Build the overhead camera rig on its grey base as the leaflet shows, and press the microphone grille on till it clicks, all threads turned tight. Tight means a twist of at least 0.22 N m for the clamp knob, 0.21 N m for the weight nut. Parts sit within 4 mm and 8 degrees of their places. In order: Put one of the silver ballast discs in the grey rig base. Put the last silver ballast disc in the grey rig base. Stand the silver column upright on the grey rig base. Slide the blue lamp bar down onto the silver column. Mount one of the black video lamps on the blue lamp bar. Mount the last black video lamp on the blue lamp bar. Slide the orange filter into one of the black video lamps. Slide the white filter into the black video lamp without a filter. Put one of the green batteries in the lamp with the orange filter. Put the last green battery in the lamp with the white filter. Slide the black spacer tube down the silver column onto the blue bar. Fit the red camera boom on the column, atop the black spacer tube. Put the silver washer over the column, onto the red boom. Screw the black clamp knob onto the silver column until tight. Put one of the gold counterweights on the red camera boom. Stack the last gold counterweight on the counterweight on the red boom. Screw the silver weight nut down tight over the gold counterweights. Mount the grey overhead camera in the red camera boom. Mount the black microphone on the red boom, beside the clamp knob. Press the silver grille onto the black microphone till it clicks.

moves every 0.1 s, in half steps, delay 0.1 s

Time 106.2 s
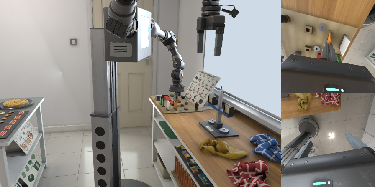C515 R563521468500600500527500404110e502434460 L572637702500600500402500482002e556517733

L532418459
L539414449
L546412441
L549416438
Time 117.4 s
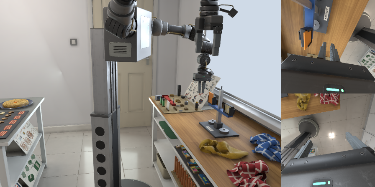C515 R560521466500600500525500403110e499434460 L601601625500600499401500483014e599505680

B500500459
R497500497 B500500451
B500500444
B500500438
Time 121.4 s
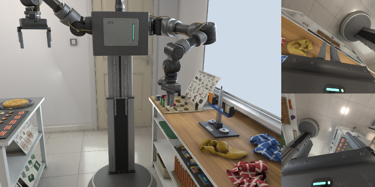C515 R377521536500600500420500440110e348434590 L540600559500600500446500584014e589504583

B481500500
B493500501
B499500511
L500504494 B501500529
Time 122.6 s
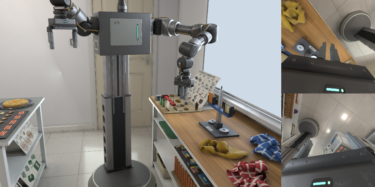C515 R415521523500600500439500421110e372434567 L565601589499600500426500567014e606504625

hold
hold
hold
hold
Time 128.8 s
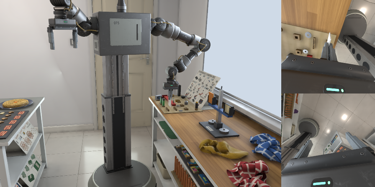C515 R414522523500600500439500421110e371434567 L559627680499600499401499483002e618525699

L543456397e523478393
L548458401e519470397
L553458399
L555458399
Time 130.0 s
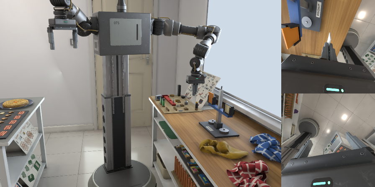C515 R414522523500600500439500421110e371434567 L591604623500600500402500482002e623507667

L575464412
L577466413498500499500
L580466416
L581466419
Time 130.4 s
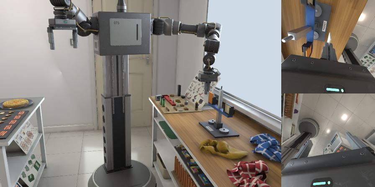C515 R414522523500600500439500421110e371434567 L609596604499600500402499482002e622501657

L582468422
L579470429
L567476443
L550482458
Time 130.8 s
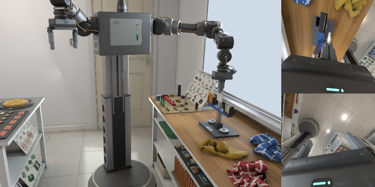C515 R414522523500600500439500421110e371434567 L624590589499600500402499482002e618498645

L532490476
L518494488
L508498497
hold
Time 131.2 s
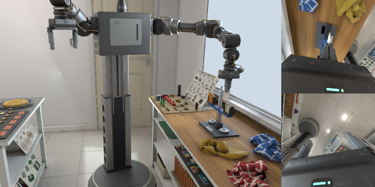C515 R414522523500600500439500421110e371434567 L629588586500600500402500482002e617498641

hold
L500500500
hold
L501500492
L502502479
L502508470
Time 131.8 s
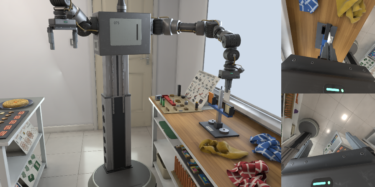C515 R414521523500600500439500421110e371434567 L629588585500600500402500482002e616498639

L501512472500502500500
L501516481
L501516492
L501514498
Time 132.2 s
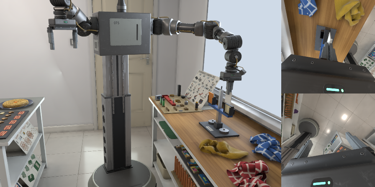C515 R413522523500600500439500421110e371434567 L629591580500600500401500483002e613500634

L499512502
L501510503
L502506501
L503506499
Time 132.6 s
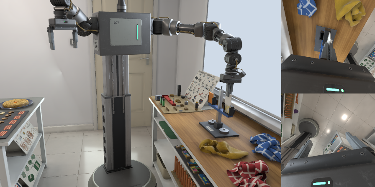C515 R414521523500600500439500421110e371434567 L630594580500600500401500483002e613501634

L503512499
L502516501
L499516502
L499512502
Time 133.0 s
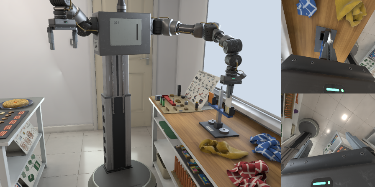C515 R413522523500600500439500421110e371434567 L630596580500600500401500483002e612503633

L500506500
hold
L500500500
hold
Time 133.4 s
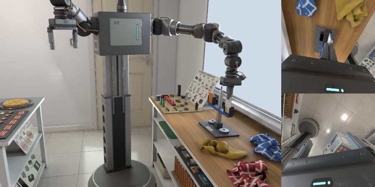C515 R414522523500600500439500421110e371434567 L630597580500600500401500483002e612503633

L500504500
L500522500
L498540499
L498546499
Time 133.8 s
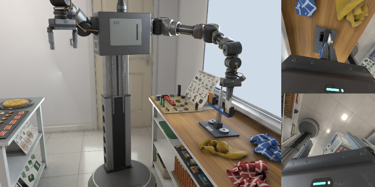C515 R413521523500600500439500421110e371434567 L630601580500600500401500483002e611506632

L500536500
L500518500
L499506502
hold
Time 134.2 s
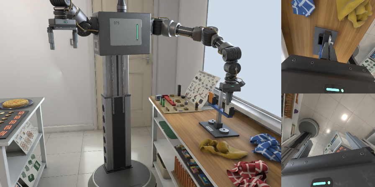C515 R414522523500600500439500421110e371434567 L630606580500600500401500483002e610509631

hold
hold
hold
L500500500500500500512
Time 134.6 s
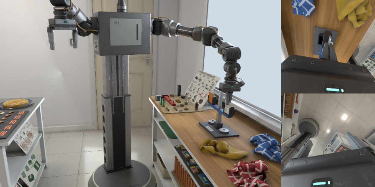C515 R413522523500600500439500421110e371434567 L630606580500600500401500483002e610509631

L500500500
hold
hold
hold
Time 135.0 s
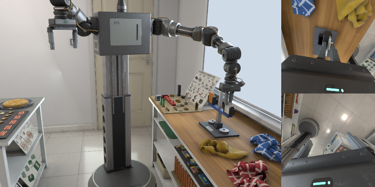C515 R414522523500600500439500421110e371434567 L630606580500600500401500483014e610509631

hold
hold
hold
L500478500
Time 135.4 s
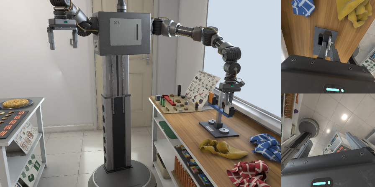C515 R414522523500600500439500421110e371434567 L630606580500600500401500483014e610509631

L499460502
L491458511
L477472525
L457486547e532478554
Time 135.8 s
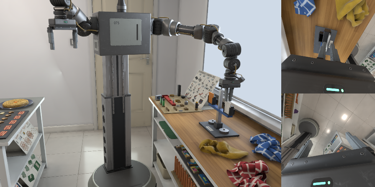C515 R413522523500600500439500421110e371434567 L628599582500600500401500483014e613504636

L441496564e535486573
L429504581e534498579
L426508589e529504581
L425510592
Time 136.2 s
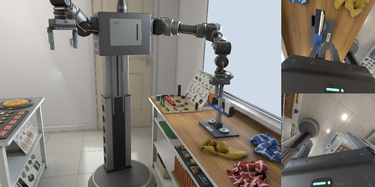C515 R414521523500600500439500421110e371434567 L615599597500600499401500483014e620503651

L427512593
L429514592501494503500
L435514588501486503503
L444514578502476501500
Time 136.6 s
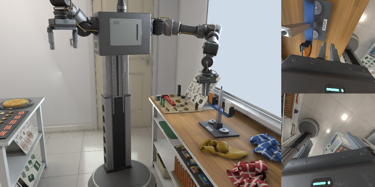C515 R413522523500600500439500421110e371434567 L601602615500600499402500479014e623505664

L453512567502466501500
L458512560502460501500
L460510559499460502500e502502531
L464510556499460502500e499506528
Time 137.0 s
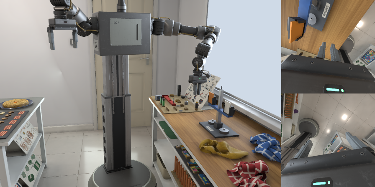C515 R414522523500600500439500421110e371434567 L592604628500600500411500455017e624507671

L466510555500460500500e502506527
L467510553502460501500
L469510550500460500503
L470510550500458500500
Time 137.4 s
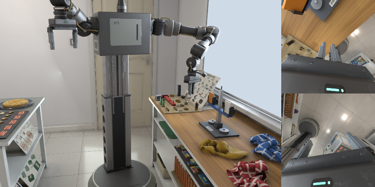C515 R414522523500600500439500421110e371434567 L585606639500600500427500431017e624509676

L471508549499460502500
L472508547501460503500
L472510547502460501500
L475510546500460500500
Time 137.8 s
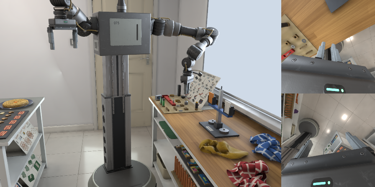C515 R414521523500600500439500421110e371434567 L579608648499600500449500414020e624511681

L474510548500460500500
L475508546500460500503
L475508546500460500500
L477508545500460500500
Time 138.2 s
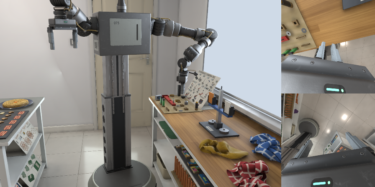C515 R414522523500600500439500421110e371434567 L574610658500600499475499403023e623513686

L479510545500460500500
L477510545500460500500
L477510545500460500500
L477508545499458502500
